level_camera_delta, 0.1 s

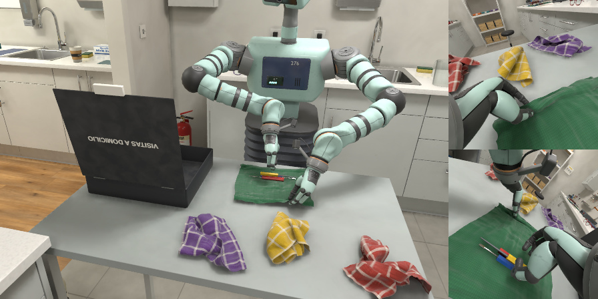R 175 554 1022, 13 99 -4, -28 0 -96, 10, tips 14 23 90, 15 55 92, 6 37 62. L 207 578 865, -49 85 19, 8 -17 98, 3, tips 12 -28 104, 13 -50 105, 5 -37 59. Base. Camera 598, 0 43 90, 100 -1 0

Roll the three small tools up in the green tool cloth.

Rt500500500m500500500 L500497500500500500511t501507500i499491500m500500502 B500500500
